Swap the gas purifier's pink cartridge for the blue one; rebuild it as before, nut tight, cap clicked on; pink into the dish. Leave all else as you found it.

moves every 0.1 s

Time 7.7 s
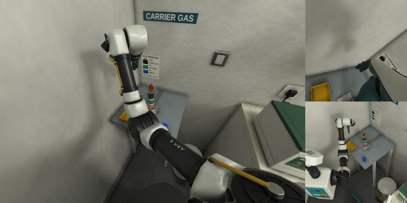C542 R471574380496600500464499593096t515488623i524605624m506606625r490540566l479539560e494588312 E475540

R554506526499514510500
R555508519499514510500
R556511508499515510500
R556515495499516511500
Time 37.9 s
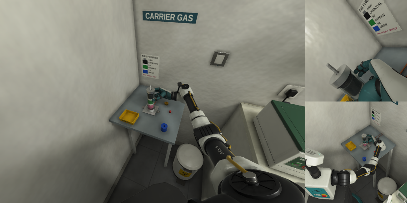C542 R499623398407518467466500594068t515505624i524588626m506588626r490540566l479539559e557608311 E475540

hold
R498499498t500511500i500490500m500488500
Rt500498500i500494500m500499500
R499498498t501502500i500498500m500498499
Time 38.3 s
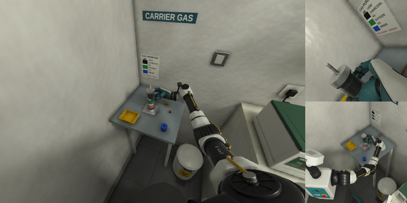C542 R498623398407518467466500594051t515512625i524578626m507578626r490540566l479539559e557608311 E475540

Rt501511499i499496499m500495498r500501498l500500498
Rt501519497i499493498m499492497r500500497
R500496498t501519497i499492499m499491498l501500497
R500487498t501520497i499490499m500489498r500500497
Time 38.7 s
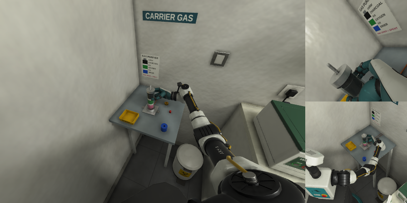C542 R499623398407518467466500594048t515514624i523578625m506578625r491540564l479539557e557608311 E475540

R500476498m500489498r500500497l501500497
R499463498r500500497
R499455498r499500497l500500498
R499450499r499500497l500500498
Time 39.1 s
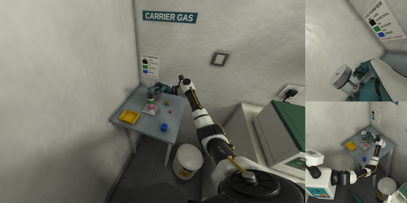C542 R499609398407518467466500594048t514514624i523577626m506578625r490540559l479539554e560607310 E475540

R500450499
R499451498r500501498l500501498
R500451498
R499451498
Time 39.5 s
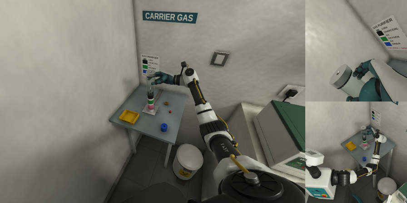C542 R499592398407518467466500594048t514514624i523577626m506578625r490540557l479540552e563603313 E475540

R499452498r500501499l500501499
R499451498
R499453501
R497461515500504501500r500502499l500501500
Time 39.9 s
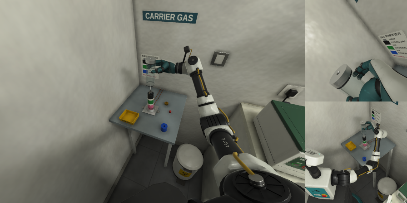C542 R499573398407518467466500594048t514514624i523577626m506578625r490541556l478541551e563597317 E475540

R494475530500509501500
R491499539500515501500
R491520539500518500500
R493540532500519500500
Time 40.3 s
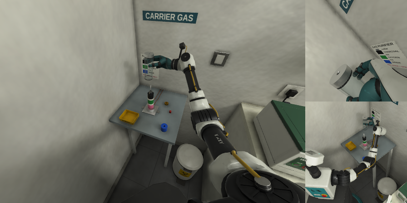C542 R496573415402517486486500599048t514514624i523577626m506577625r490543556l478542551e553594321 E475540

R495549524500519500500
R496555518500518500500
R495556515500517500500
R495557514500517500500
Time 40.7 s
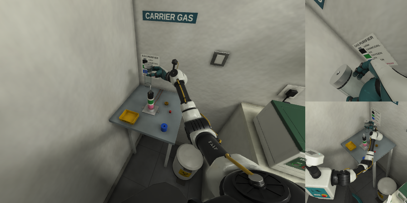C542 R494592423402517507507500600048t514514624i523577626m506577625r490543556l478542551e547604316 E475540

R495557513500516500500
R496557512500516500500
R496555512500515500500
R497551508500512500500
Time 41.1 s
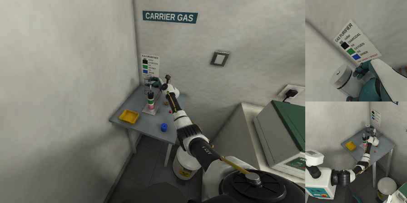C542 R493615430405516527528501596048t514514624i523577626m506577625r490543556l478542551e540610312 E475540

R498543504500507500500
R499532501500504500500
R500520499
R500509498
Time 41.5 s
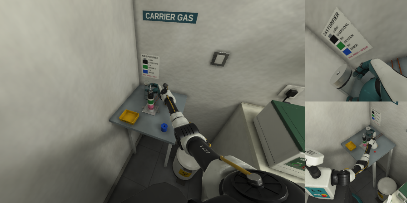C542 R493631432407516534535501594048t514514624i523577626m506577625r490543556l478542551e537609313 E475540

hold
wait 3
Rt501510499i500495499m500495499
Rt499500500i500499500m500499500
Rt500498500i500502500m500502500
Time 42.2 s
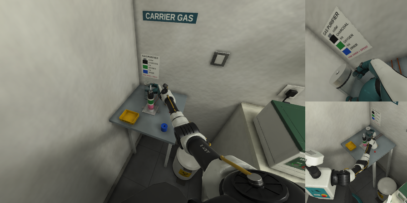C542 R493631432407516534535500594049t515514625i524578626m507578625r490543556l478542551e537608314 E475540

Rt500496500i500504500m500504500
Rt500491500i500511500m500511500r500499502l500499501
R499496498t500493500r500497503l501497503
Rt500496500i500505500m500505500r500498506l500499504
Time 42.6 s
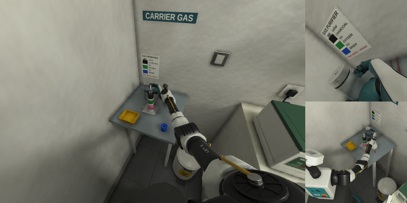C542 R493631432407516534535501594067t515505625i524588626m507588626r490541558l478540552e537609313 E475540

R501496497r500499504l500499503
R512494493l500501504
R524491489500499499500t500501500r500500502
R532489483500496497500
